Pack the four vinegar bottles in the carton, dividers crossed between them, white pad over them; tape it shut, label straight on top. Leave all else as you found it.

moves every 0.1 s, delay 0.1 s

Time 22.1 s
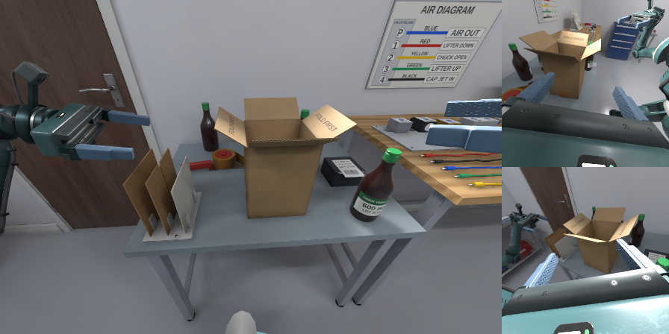C535 R556521305436524573574497567110e626572247 L445538331596522519517512402110e387582272 E498535

hold
E510504
E536513
E568525
E594534
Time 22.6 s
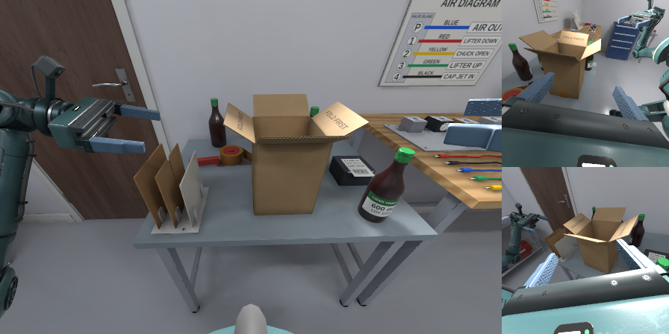C538 R565520297445524580582497557110e627571232 L458538337597522508505512401110e393581285 E504537

E602537
E588532
E557521
hold
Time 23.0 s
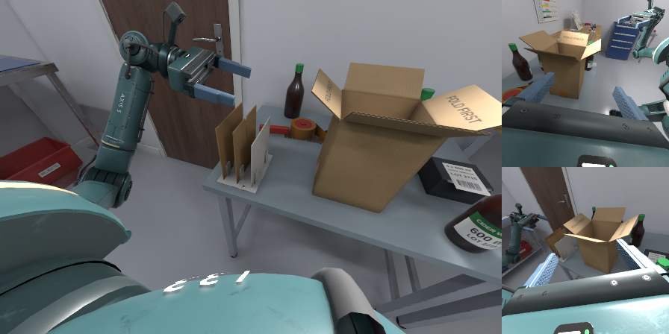C546 R586517269479524595597497523110e619568185 L502535345593522471468512406110e422578321 E526545

hold
hold
hold
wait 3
R500497500 L500497500
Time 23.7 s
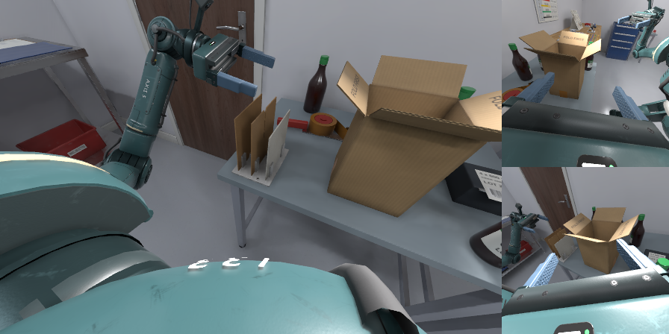C546 R588517266482524595598497519110e618568181 L506534345592522467464512407110e426578324 E529546

R500493500e500493500 L500493500e500493500
R500488500e499488500 L500488500e500487499
R500483500e499484501 L500483500e500482499
R500479500e500480500 L500479500e500479500
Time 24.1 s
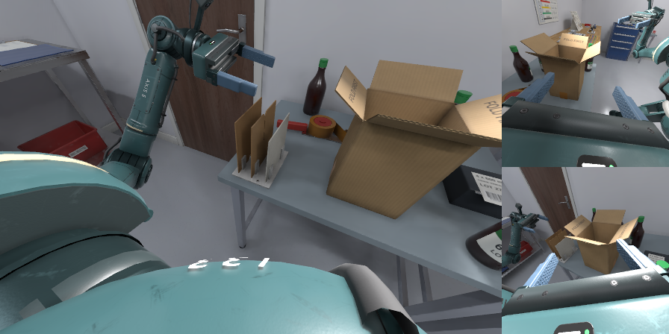C546 R588517266482524595598497519110e618568180 L506534345592522467464512407110e426578324 E529546

R500475500e501474499 L500475500e500476501
R500473500e502471499 L500473500e500475502
R500476500e501475500 L500476500e500477501
R500477500e501477500 L500477500e500478501
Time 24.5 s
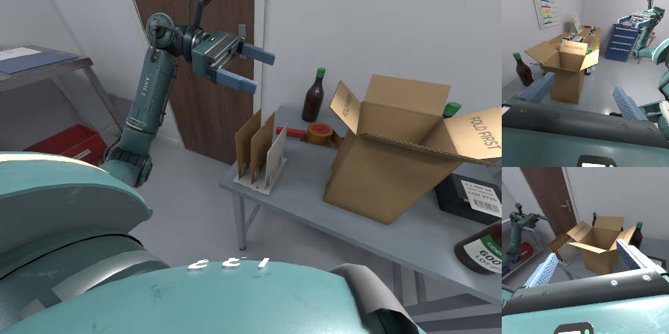C546 R588515266482525595598497519110e618566180 L506533345592522467464512407110e426577325 E529546

R500480500e500480500 L500480500e500480500
R500481500e499482500 L500482500e500481499
R500479500e500479500 L500479500e500479500
R500478500e500479500 L500478500e500479500
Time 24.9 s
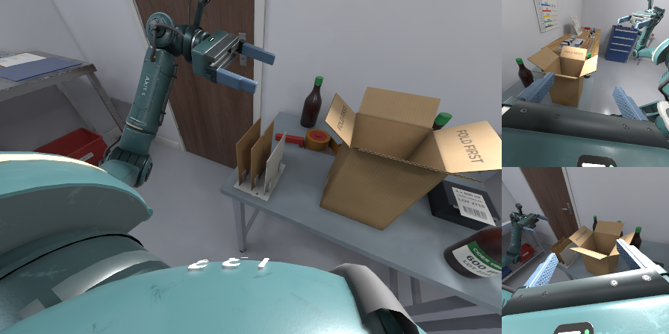C546 R588515266482524595598497519110e618566180 L506533345592522467464512407110e426577325 E529546

R500478500e500479500 L500478500e500479500
R500479500e500479500 L500479500e500479500
R500480500e500480500 L500479500e500479500
R500479500e500480500 L500480500e500479500
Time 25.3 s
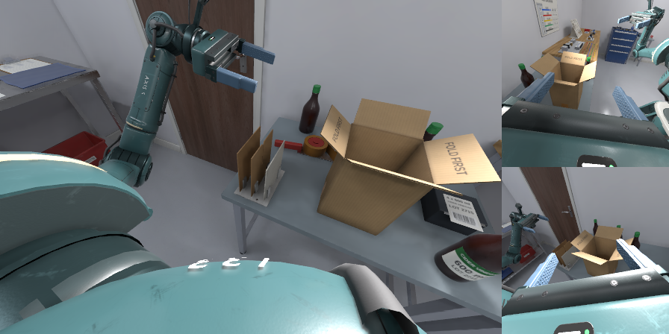C546 R588515266482524595598497519110e618566180 L506532345592522467464512407110e426577325 E529546

R500479500e500479500 L500479500e500479500
R500481500e499481500 L500481500e500480499
R500480500e499480500 L500480500e500479500
R500478500e500479500 L500479500e500479500
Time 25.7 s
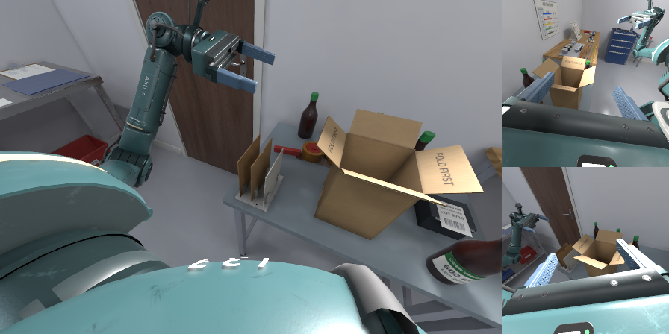C546 R588515266482524595598497519110e618566180 L506533345592522467464512407110e426577325 E529546

R500479500e500479500 L500478500e500479500
R500479500e500480500 L500479500e500479500
R500479500e500479500 L500479500e500479500
R500480500e500480500 L500480500e500479500
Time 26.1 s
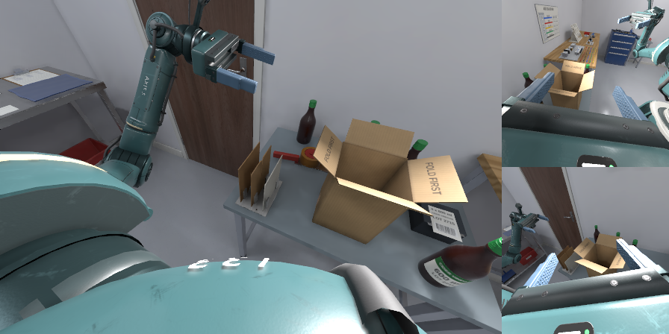C546 R588515266482524595598497519110e618566180 L506533345592522467464512407110e426577325 E529546

R500484500e498485501 L500484500e499482498
R500488500e497490502 L500489500e499486497
R500494500 L500494500
hold
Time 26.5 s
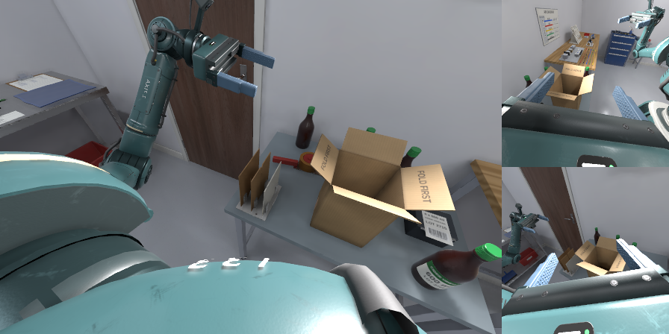C546 R588517266482524595598497519110e617568181 L506535345592522467464512407110e426579324 E529546

hold
hold
hold
B501501497
B503503489
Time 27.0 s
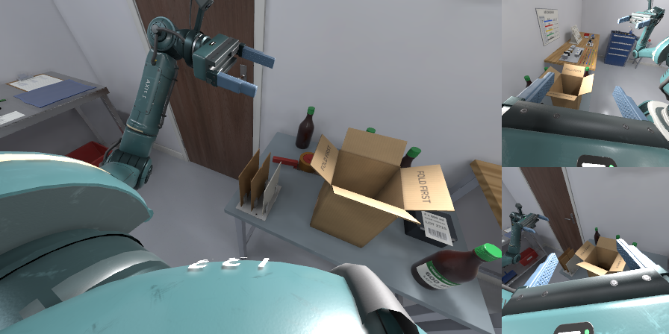C546 R588517266482524595598497519110e617568180 L506534345592522467464512407110e426578324 E529546

B506507478
B509511465
B512514454
B515516444
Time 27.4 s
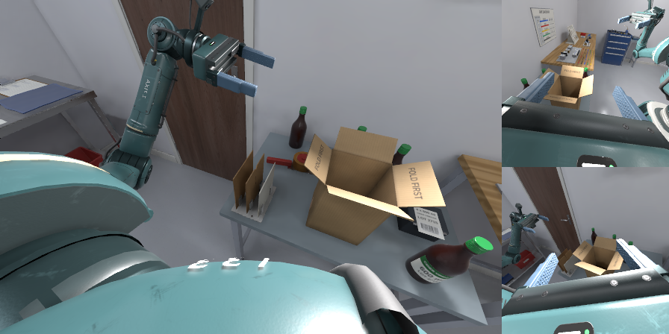C546 R588517266482524595598497519110e616568179 L506534345592522467464512407110e427578327 E529546

B518519436
B520521430
B521522425
B521522423
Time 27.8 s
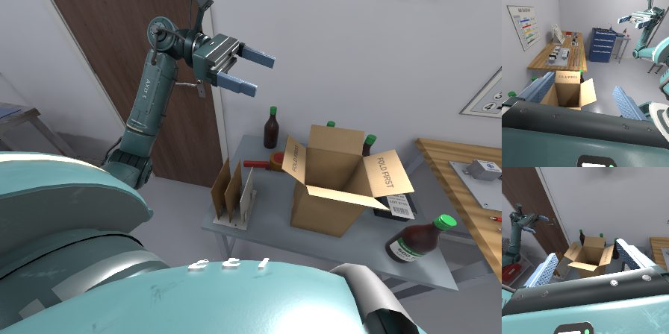C546 R588517265482524595598497519110e616568179 L506534345592522467464512407110e428578328 E529546

B522522422
B522522423
B521521426
B519520431
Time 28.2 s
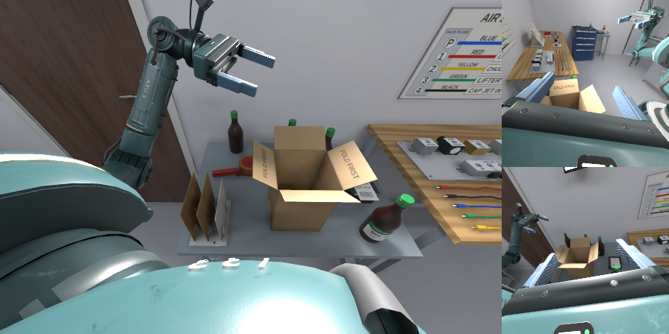C546 R588517265482524595598497519110e616568179 L506534345592522467464512407110e428578327 E529546

B517518439
B514516446
B512513456
B509510467
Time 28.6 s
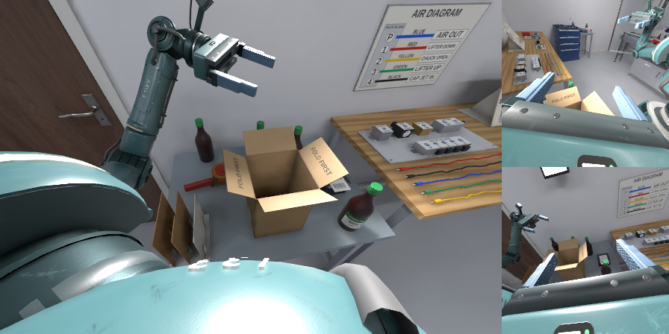C546 R588517265482524595598497519110e617568179 L506534345592522467464512407110e427578326 E529546

B506506479
B502502491
hold
hold
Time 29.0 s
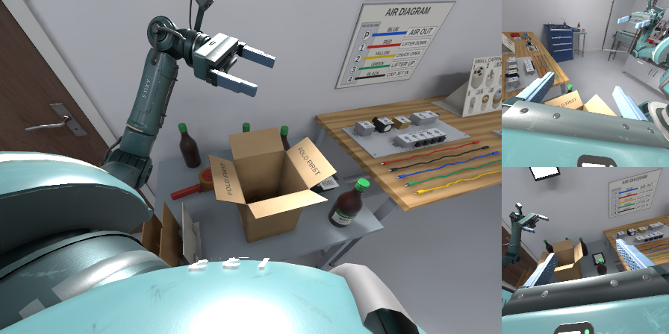C546 R588517266482524595598497519110e618568180 L506534345592522467464512407110e426578324 E529546

hold
hold
hold
hold
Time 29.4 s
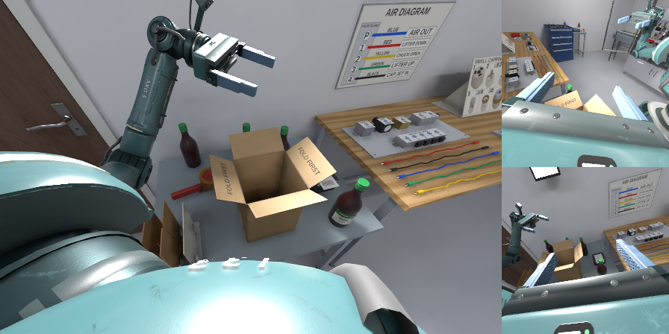C546 R588517266482524595598497519110e618568181 L506534345592522467464512407110e426578324 E529546

R507507502498502500500 L499505506499496502460
R516516504495505501500 L498512513497491504460
R526526507493507501500 L498517519496487505460
R533533509491509501500 L497519522496485506465
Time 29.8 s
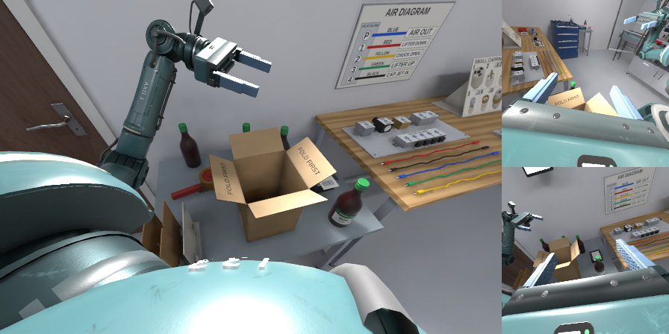C546 R594523267488530595599499513110e616571180 L505539350594525477474507404090e422579322 E529546

R536538510489511502500 L497521523495484506500
R535539510488512502500 L496522523495484506500
R533540513488512501500 L496521523495484507500
R529541516488512501500 L496521523495484507500
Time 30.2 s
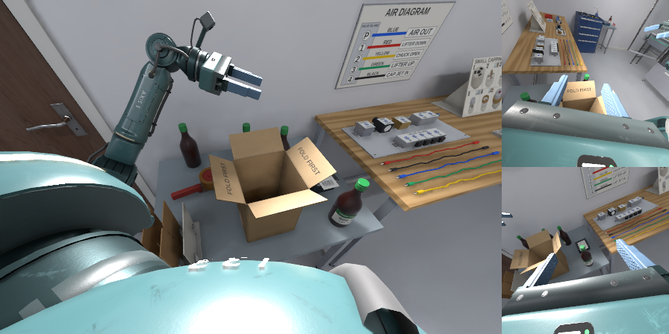C546 R609540272502545589600503497110e613574177 L504548360594534497497499400064e416579319 E529546

R524542519488513502500 L496522523495483507500
R518540521488512502500 L495521523496484507500
R512537522489511501500 L495519521496485506500
R508533523490510501500 L495518519496487505500
